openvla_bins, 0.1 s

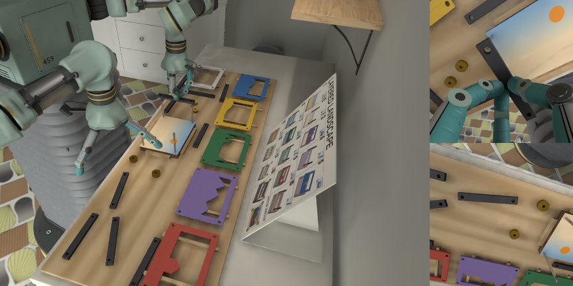R -251 14 789, -3 75 66, 49 -56 66, 142, tips 0 -109 127, 95 55 129, -95 55 129. L -117 -160 1009, -3 75 66, -28 63 -72, 3, tips 0 17 146, 5 -3 146, -5 -3 146. Base. Camera 1499, 3 -75 -66

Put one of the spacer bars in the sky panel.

128 128 128 128 128 128 255 128 128 128 128 128 128 128 128 128 128 129 130 128 128 128 49 128 128 128 128 128 128 128 128 128 128 128 128
